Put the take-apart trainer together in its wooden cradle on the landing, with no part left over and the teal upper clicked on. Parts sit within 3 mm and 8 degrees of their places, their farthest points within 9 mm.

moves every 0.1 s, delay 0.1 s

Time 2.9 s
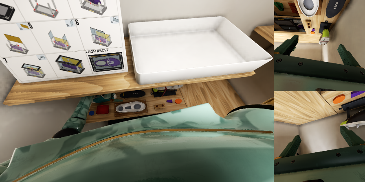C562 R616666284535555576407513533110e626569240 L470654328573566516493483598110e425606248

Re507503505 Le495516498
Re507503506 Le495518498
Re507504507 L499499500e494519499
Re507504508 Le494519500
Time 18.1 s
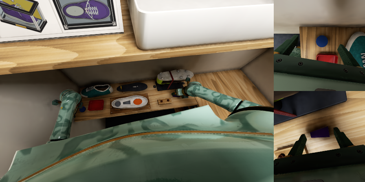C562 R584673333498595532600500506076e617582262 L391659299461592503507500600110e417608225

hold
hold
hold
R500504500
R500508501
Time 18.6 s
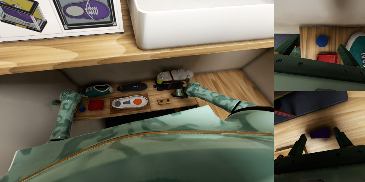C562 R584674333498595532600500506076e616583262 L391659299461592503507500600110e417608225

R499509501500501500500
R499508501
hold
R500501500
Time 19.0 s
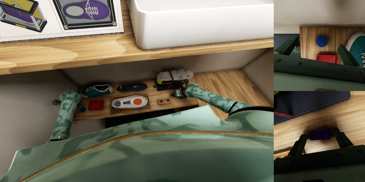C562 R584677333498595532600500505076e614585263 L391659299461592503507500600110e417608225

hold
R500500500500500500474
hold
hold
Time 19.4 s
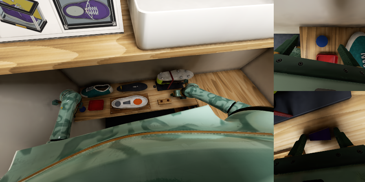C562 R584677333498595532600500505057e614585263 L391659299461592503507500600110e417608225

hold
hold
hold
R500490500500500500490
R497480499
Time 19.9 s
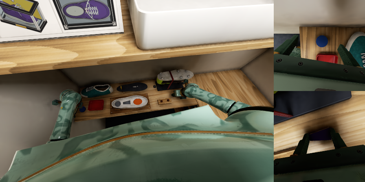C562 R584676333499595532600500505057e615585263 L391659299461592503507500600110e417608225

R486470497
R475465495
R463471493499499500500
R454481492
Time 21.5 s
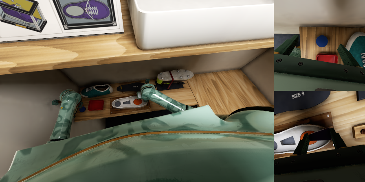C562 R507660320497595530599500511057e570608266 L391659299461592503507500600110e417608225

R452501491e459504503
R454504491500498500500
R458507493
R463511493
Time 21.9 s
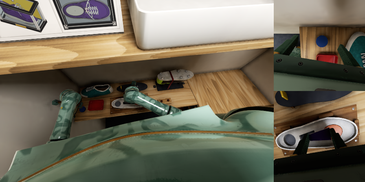C562 R487662317497595530599499513057e553609268 L391659299461592503507500600110e417608225

R474514495
R485515497
R494509499
hold
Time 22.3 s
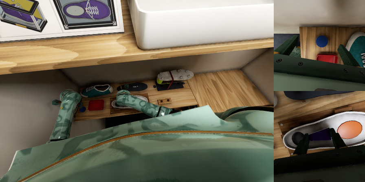C562 R479668315497595530599499513057e546608269 L391659299461592503507500600110e417608225

R501500499
hold
hold
hold
R500503499
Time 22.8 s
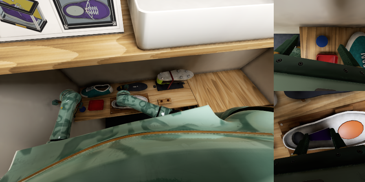C562 R479668315497595530599499513057e546608268 L391659299461592503507500600110e417608225

R500506497499500500500
R500506498
R501506499
R501506499
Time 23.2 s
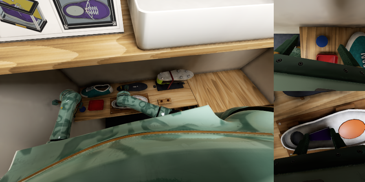C562 R479670315497595530599499513057e546608269 L391659299461592503507500600110e417608225

R500505499
hold
hold
R500500500
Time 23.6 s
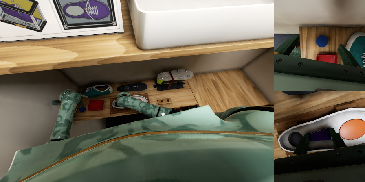C562 R479672314497595530599499513057e546608269 L391659299461592503507500600110e417608225

hold
R500500500500500500510
R500500500500500500507
hold
R501500500
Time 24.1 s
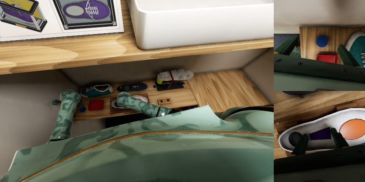C562 R479672314497596529599499513064e546608269 L391659299461592503507500600110e417608225

R501498500 L500500500500500500460
R501491500e503500501 L500505501500499500460
R502481500e505500500 L500510503500497500460
R511470500e512503495 L500513504500495500500
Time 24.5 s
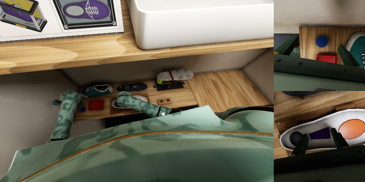C562 R479668314497595530599499513064e547608269 L390662299461592502505500600110e417608226

R523465499e519505490 L500514505500495500500
R536470500e529505488 L500514504500496500462
R546480500e537503488 L500514504500496500500
R551489500e543501489 L500515505500495501500
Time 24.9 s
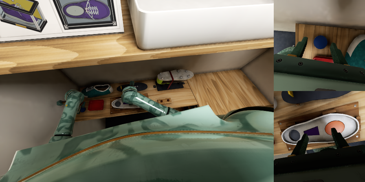C562 R493655314496595529599500514064e559610264 L390668302461592499498500600064e418608231

R552495500e546497491 L499516504501496500500
R552498499e547494492 L498515502501498500500
R552500499e548490492 L497512500500499500474
R552500499e549486493 L498506500
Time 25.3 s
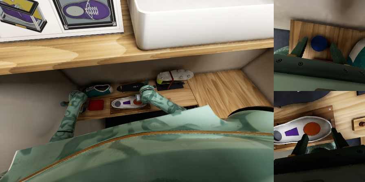C562 R519654314496595530599500513064e579608261 L389675303461592497493500600044e417607234

R552500500
R550501500
R548500500 L500503499
R538500500 L500503499500500500490
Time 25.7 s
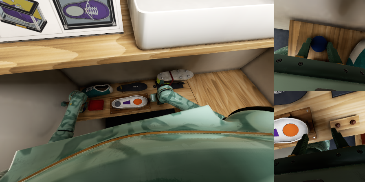C562 R540654314496595530599500513064e600599257 L389675303461592497493500600044e417607234

R525500500
R512500500
hold
hold
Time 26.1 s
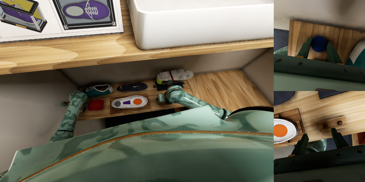C562 R545654314496595529599500513064e606594256 L389674303460592497493500600043e417607234

hold
L500494499500501499500
L502483500500503499500
L512470502499509498500
L525465503498516496500
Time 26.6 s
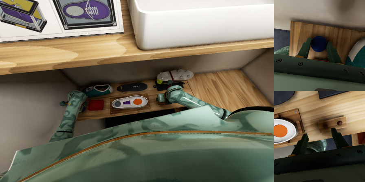C562 R545654314497596529599499513064e606594256 L391668303462593500500500600043e418608231

L537471505498523495500e505503491
L545480507498527495500e502502492
L549489508499530496500
L552495509499531496500
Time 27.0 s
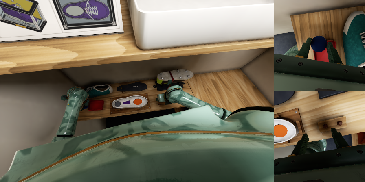C562 R545654314497596529599500513064e606594256 L410658306470595511538502593043e420609228

L553498508500531496500
L552499508501531497500e497499500
L551500508502531499500e495498503
L551500508503530500500e497498505
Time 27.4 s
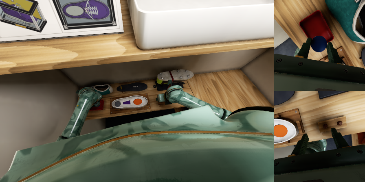C562 R545654314497596529599500513064e606594256 L429658309479596521571500570043e420609228

L549502508504529500500
L546504507504528501500
L543507506504526502500
L538511506505522502500
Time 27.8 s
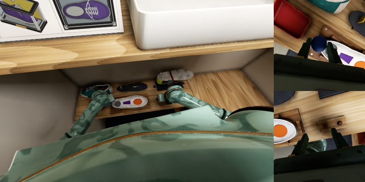C562 R545654314497596529599499513064e606594256 L450659312489594533594499534043e420609232

L527514505504515501500
L515515503502509501500
L506510500
hold
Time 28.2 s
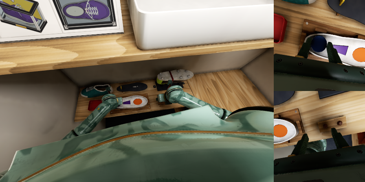C562 R545654314497596529599500513064e606594256 L460666314494592538599500514043e421608234

hold
hold
L500503499501501500500
L501506497
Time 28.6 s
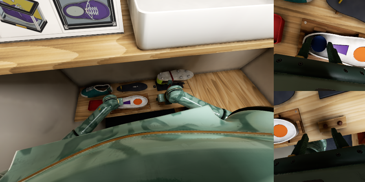C562 R545654314497596529599500513064e606594256 L460666313495592539599500514043e421608234

L501507497501501500500
L500507498
L500507499
L500505500
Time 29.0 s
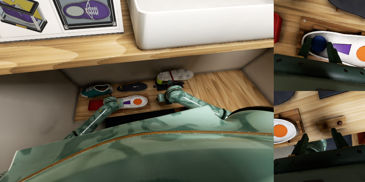C562 R545654314497596529599500513064e606594256 L460669313495592540599500513043e421608233

L500503500
hold
hold
hold
L500499500500500500510
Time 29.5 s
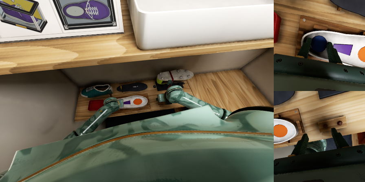C562 R545654314497596529599500513064e606594256 L460670313495592540599500513043e421608233

L500499500500500500508
hold
hold
L500495500
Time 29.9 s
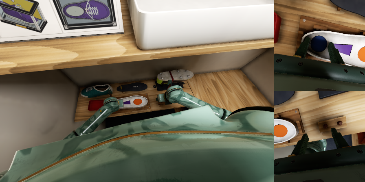C562 R545654314497596529599500513064e606594256 L460670313495592540599500513051e421608233

L500487502e497499502
L501484513e501498512
L504487532e510496527
L506492545500499500500e516494538
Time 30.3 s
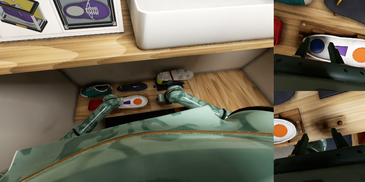C562 R545654314497595530599499513064e606594257 L461665320495592540599500513051e422608239

L507496550
L506499548500500500479
L506501545501500500500
L505505537501499500500
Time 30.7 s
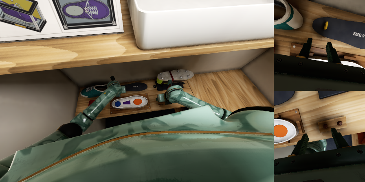C562 R545654314497596529599499513064e606594256 L464664343494591540599500514030e431602257

L503508526
L502508514
hold
L500500500
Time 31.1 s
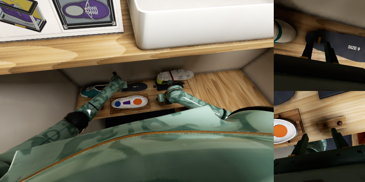C562 R545654314497596529599500513064e606594256 L465667348494591540599500515030e436598264

hold
hold
L499506503
L498511505
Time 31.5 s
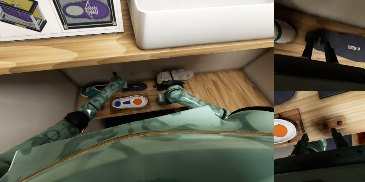C562 R545654314497596529599500513064e606594256 L464669349494591540599500515030e436598264

L499511505
L499509505
L500505503
hold
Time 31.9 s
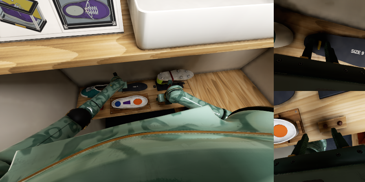C562 R545654314497596529599500513064e606594256 L464672351494591540599500515030e439596267

hold
L499500499500501500470
hold
hold
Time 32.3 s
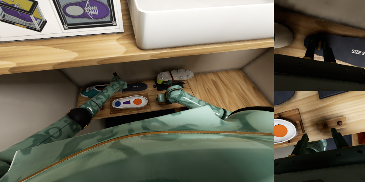C562 R545654314497596529599500513064e606594256 L464672350494591540599500514005e438596267

L500499500
hold
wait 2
L500490499
L500481495
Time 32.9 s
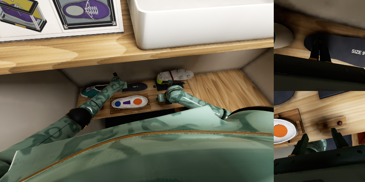C562 R545654314497596529599500513064e606594256 L464669350494591540599500514005e437596266

L499477479500499498500e479513477
L499477462501499497500e473519464
L499485452501500497500
L499494448500500497500
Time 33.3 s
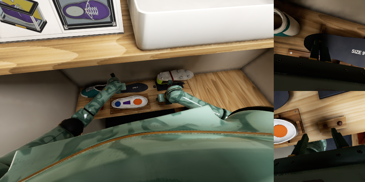C562 R545654314497596529599499513064e606594256 L464662336497591541599497514005e428604253

L499499449500500497500
L500502453500500497500
L500504463500500497500
L500504474
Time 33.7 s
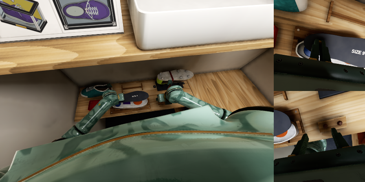C562 R545654314497596529599500513064e606594256 L463662317501591542599492514005e421608235

L500503487e493500491
hold
hold
hold
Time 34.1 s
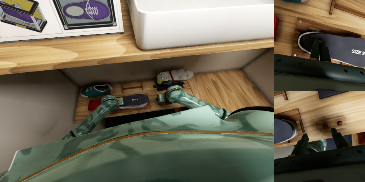C562 R545654314497596529599500513064e606594256 L463663314502591541599492514005e419608233

L498502498495501500500
L497505496491501501500
L496507497490501501500
L496508499492500501500
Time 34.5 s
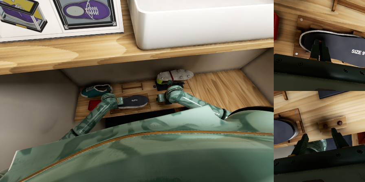C562 R545654314497596529599500513064e606594256 L462665313501595530599495514005e421608236

L497505500496500500500
L498502500
L496501501
L495501501
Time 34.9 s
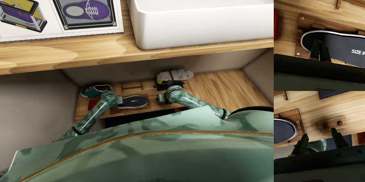C562 R545654314497596529599500513064e606594256 L461667313501596528599495514005e421608237

L496501501502500501500
L499502500504500502500
L500503499506500504500
L501503499507500504500
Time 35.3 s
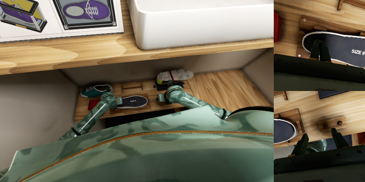C562 R545654314497596529599500513064e606594256 L460668313498594533599497514005e420608236

L501503499507500503500
L502503499505500502500
L502501499503500502500
hold
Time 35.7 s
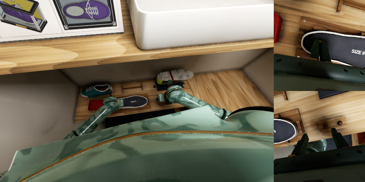C562 R545654314497596529599500513064e606594256 L461669313494591541599500514005e421608233

hold
L500500500500500500517
hold
hold
